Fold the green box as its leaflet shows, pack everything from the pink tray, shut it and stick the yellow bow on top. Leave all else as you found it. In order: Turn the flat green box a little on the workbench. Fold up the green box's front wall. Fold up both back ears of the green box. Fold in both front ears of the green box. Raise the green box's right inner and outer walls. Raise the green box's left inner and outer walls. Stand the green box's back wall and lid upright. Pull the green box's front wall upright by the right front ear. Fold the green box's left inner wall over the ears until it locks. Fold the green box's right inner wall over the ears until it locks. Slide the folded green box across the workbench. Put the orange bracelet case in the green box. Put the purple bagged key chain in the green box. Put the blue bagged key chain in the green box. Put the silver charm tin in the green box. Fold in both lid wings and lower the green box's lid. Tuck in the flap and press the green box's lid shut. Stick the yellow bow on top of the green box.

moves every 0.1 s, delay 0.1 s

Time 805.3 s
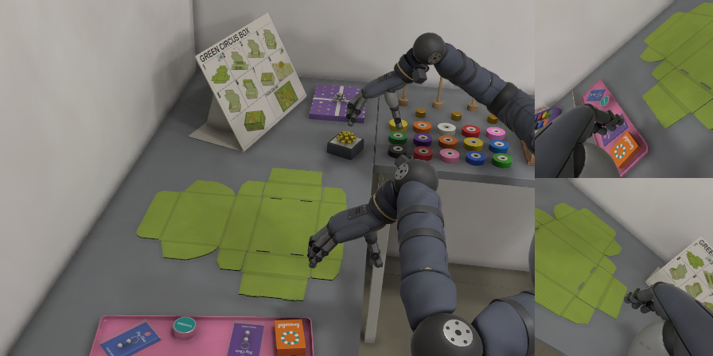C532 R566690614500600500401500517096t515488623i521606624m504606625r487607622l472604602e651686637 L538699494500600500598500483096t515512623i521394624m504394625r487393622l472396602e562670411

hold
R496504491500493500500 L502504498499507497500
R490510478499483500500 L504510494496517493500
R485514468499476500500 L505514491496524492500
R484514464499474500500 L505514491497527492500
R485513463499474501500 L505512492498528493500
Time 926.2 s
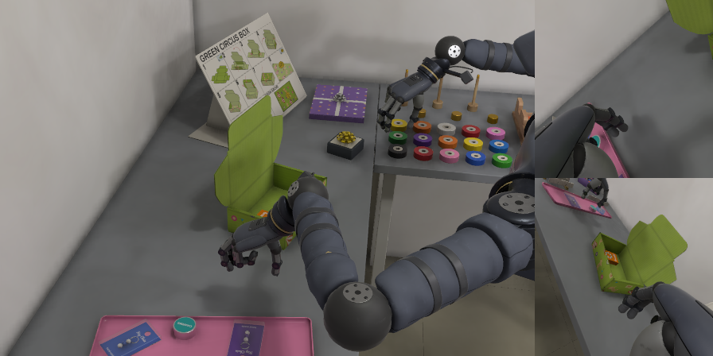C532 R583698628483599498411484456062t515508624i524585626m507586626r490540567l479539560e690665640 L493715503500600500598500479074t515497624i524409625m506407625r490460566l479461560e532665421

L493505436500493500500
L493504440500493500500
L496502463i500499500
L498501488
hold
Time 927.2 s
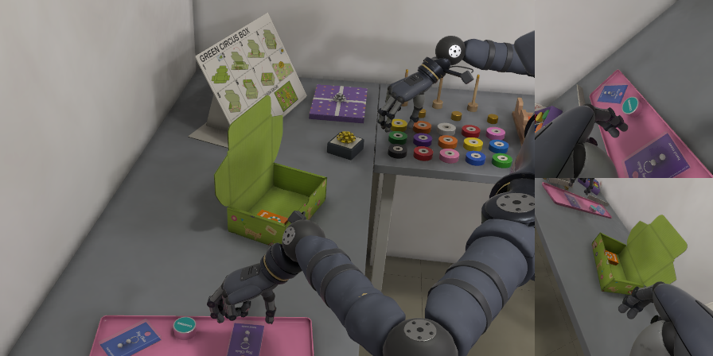C532 R583698628483599498411484456062t515508624i524585626m507586626r490540567l479539560e690665640 L491724478500600500599500489075t515498625i524408625m506408625r490460566l479461560e549664402

L500530503
L501525501
L501521501
L500512500
hold
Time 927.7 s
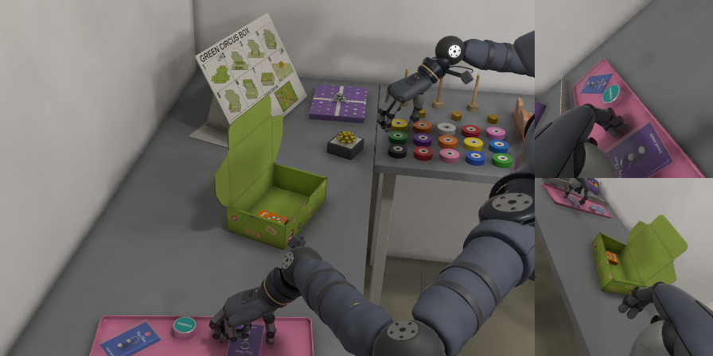C532 R583698628483599498411484456062t515508624i524585626m507586626r490540567l479539560e690665640 L490736479500600500599500488075t515498625i524408625m506408625r490460566l479461560e547667404

L500501499
hold
L500501500500500500500t500492500i500508500m500509500
Lt500489500i500512500m500512500
Lt500489500i500512500m500512500
Lt500498500i500501500m500501500l500500499
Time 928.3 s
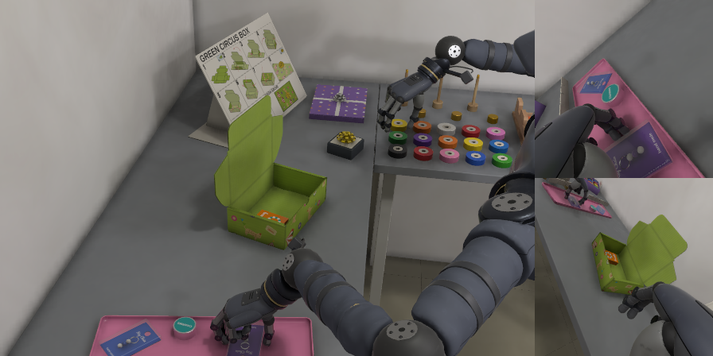C532 R583698628483599498411484456062t515508624i524585626m507586626r490540567l479539560e690665640 L491736479500600500599500488060t515492625i524416626m506416625r490460566l479461560e547667404

Lt500493500i499501500m500501500r500500499l500500498
Lt501487499i499503500m500503499r500500497l501500497
Lt501486499i499505500m500505499
Lt501485499i500508500m500508499r500500497l501499497
Li500509499m500509499r500500497
Ll500500498
Lr500500497l500500498
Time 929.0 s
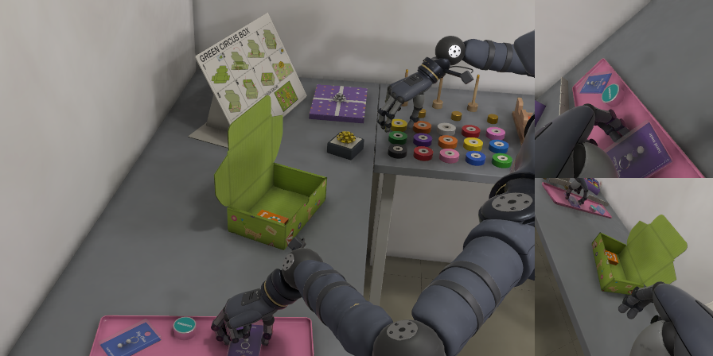C532 R583698628483599498411484456062t515508624i524585626m507586626r490540567l479539560e690665640 L491736479500600500599500488056t515489625i524417626m506417625r490460562l479460556e547667404

hold
Lt500485499r500499497l500499498
hold
Lr500499498l500499498
L500490500
L500470500
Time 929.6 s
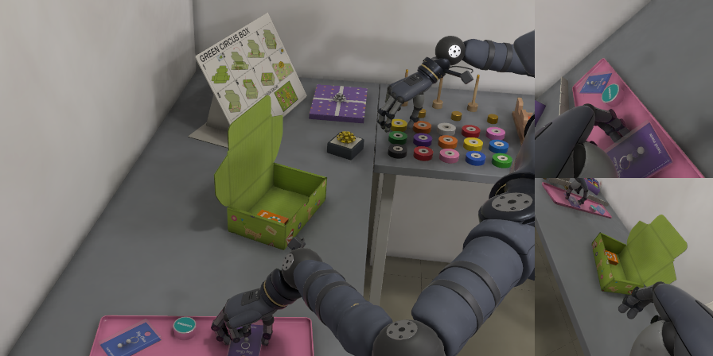C532 R583698628483599498411484456062t515508624i524585626m507586626r490540567l479539560e690665640 L491735479500600500599500488056t515489625i524418625m506418625r490459557l478459552e548666404

L500454501t501485498r499499499l500499499
L501452504
L503459512500501500500e494493504
L504468524500503500500r500498499e484494513
L507478539500504500500
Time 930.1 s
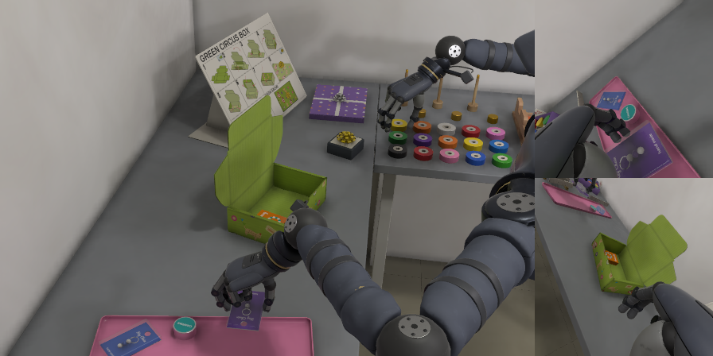C532 R583698628483599498411484456062t515508624i524585626m507586626r490540567l479539560e690665640 L491714482500600500599500487056t515489624i524418625m506418625r490458556l478458551e548663403

L510489552500505500500
L512496561500505500500
L512500565500505500500e462501553
L512501566500506500500
L512500565500506500500
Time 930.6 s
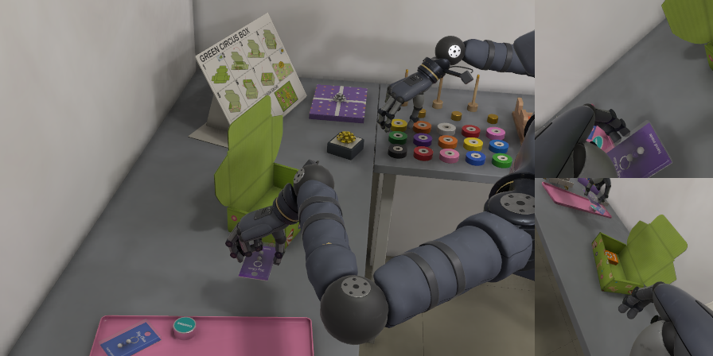C532 R583698628483599498411484457062t515508624i524585626m507586626r490540567l479539560e690665640 L497710515500600500597500477056t515489624i524418625m506418625r490457556l478458551e528663428

L513500565500506500500
L513500565500506500500
L513500565500506500500e487501562
Re500499500 L512500565501506500500e492498561
L512500565501506500500e497499561
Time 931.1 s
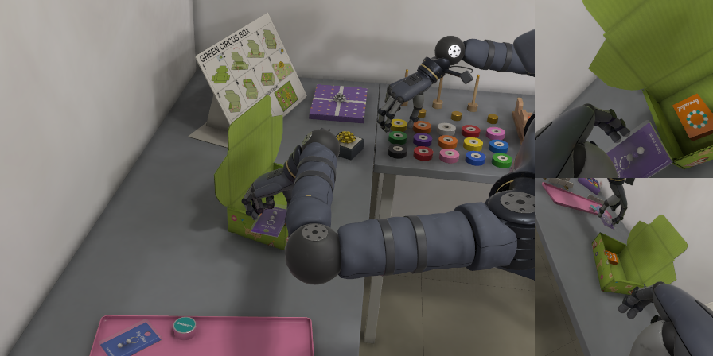C532 R583698628483599498411484456062t515508624i524585626m507586626r490540567l479539560e690664640 L504710550500600499594500466056t515489624i524418625m506418625r490457556l478458551e519664461

L513500564501506500500e502501561
L513499565501506501500e507499561
Re500502500 L512500564500506501500e511499559
L511504559500506500500e514501553
L510510552501505500500
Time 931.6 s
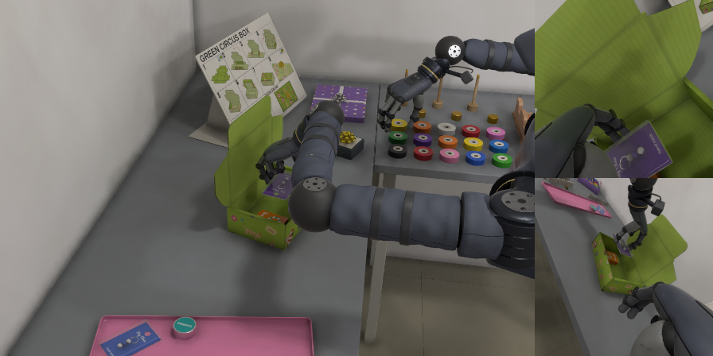C532 R583699628483599498411484457062t515508624i524585626m507586626r490540567l479539560e690665640 L510711584501600499590499456056t515489624i524418625m506418625r490457556l478458551e523665493

L506520537501503501500
L503535517
L500543503501501500500
L499543499e502520498
L499536499
